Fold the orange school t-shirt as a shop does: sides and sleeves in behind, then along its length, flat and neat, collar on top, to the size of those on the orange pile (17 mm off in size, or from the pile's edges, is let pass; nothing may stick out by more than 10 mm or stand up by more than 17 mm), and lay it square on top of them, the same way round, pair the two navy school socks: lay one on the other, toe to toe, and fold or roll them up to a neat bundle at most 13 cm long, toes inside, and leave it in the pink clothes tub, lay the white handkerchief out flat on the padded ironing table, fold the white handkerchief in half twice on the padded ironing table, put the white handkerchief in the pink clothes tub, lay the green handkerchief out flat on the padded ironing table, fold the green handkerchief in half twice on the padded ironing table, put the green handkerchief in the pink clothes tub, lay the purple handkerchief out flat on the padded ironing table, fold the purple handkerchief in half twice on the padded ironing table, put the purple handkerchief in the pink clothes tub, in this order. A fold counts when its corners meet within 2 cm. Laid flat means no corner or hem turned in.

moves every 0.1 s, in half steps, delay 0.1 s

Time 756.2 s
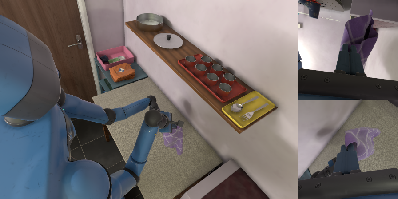C548 R543688376555575536502542409002e488710316 L536728389536521409593500537005e450704397

hold
hold
hold
hold
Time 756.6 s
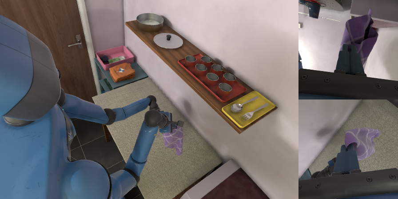C548 R543688376555575536502542409002e488710316 L536728389536521409593500537005e450704397

hold
hold
hold
hold
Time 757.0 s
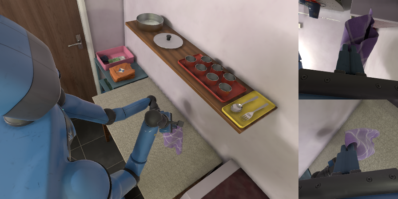C548 R543688376555575536502542409002e488710316 L536728389536521409593500537005e450704397

hold
hold
hold
hold
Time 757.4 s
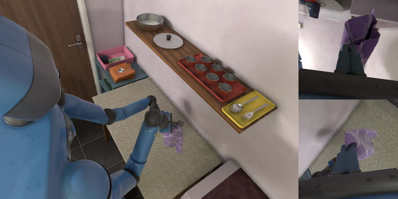C548 R543688376555575536502542409002e488710316 L536728389536521409593500537005e450704397

hold
hold
hold
hold
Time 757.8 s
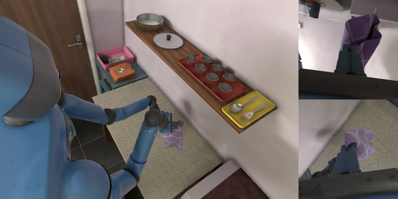C548 R543688376555575536502542409002e488710316 L536728389536521409593500537005e450704397

hold
hold
R497502495509512506500 L492494506506496501500
R496506493515522512500 L484490513512494503500
R494508492517526513500 L482488514514494501500
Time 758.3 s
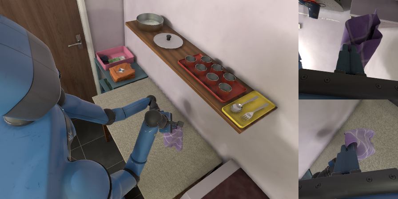C548 R543688376555575536498544410002e488710315 L536728390537523410592500538005e449705397

R494508492515526514500 L481488512514492501500
R494508492515526514500 L482488514512492503500
R494508492517526513500 L482488514512492503500
R494508492517526513500 L482488514514494503500
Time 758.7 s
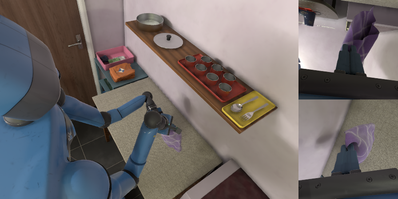C548 R542690374554577535476554419002e487711314 L531725393542533416590497544005e443709394

R496506493515526514500 L482488514514494503500
R496506493515526514500 L482488514512492503500
R494508492517526513500 L482488514512492503500
R494508492517526513500 L482488514514494501500
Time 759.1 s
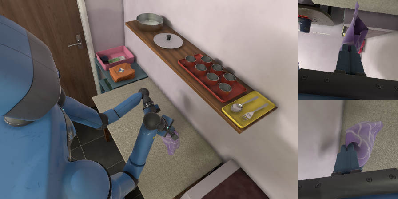C548 R541692373553578534454559434002e487711313 L527723396546542422587495548005e439711393

R493508494515526514500 L480488514514494501500
R494508492515526514500 L482488514512492503500
R494508492517526513500 L482488516512492503500
R496508493517526513500 L482488516514492503500
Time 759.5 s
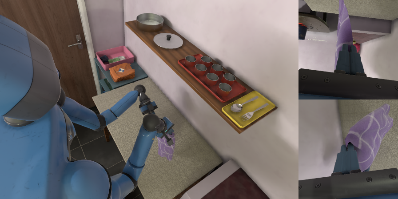C548 R540694371551579533436561453002e486712311 L523720400549551430584491553005e436713392

R495506495515524512500 L484488515514494503500
R497504495508514508500 L490492508
L496498501
R500500500
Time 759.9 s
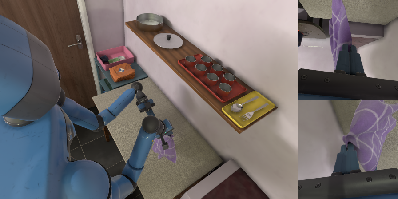C548 R539695370550580533425559471002e485713310 L520718403551558436582488555005e434714391

L500500500500498500500
hold
L500500500500500500500
hold
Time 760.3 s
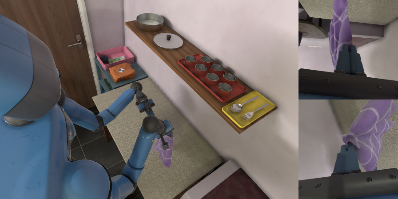C548 R539695370550580533425559471002e485713310 L520718403552558437582488556005e434714391

hold
hold
hold
hold
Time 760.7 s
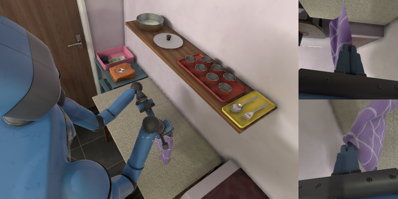C548 R539695370550580533425559470002e485713310 L520718403551558437582488556005e434714391

hold
hold
hold
hold
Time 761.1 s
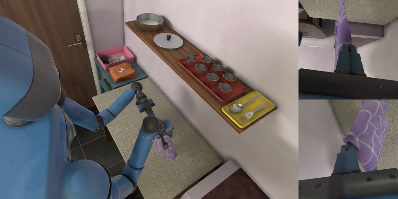C548 R539695370550580533425559470002e485713310 L520718403551558437582488556005e434714391

hold
hold
hold
hold
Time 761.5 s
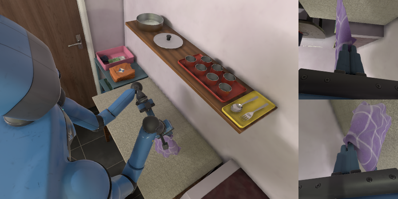C548 R539695370550580533425559470002e485713310 L520718403551558437582488556005e434714391

hold
hold
hold
hold
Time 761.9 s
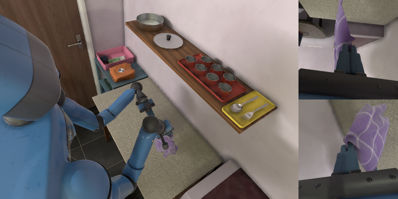C548 R539695370550580533425559470002e485713310 L520718403551558437582488556005e434714391

hold
hold
hold
hold
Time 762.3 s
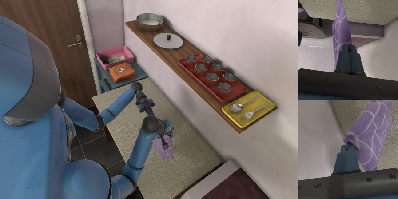C548 R539695370550580533425559470002e485713310 L520718403551558437582488556005e434714391

hold
hold
hold
hold
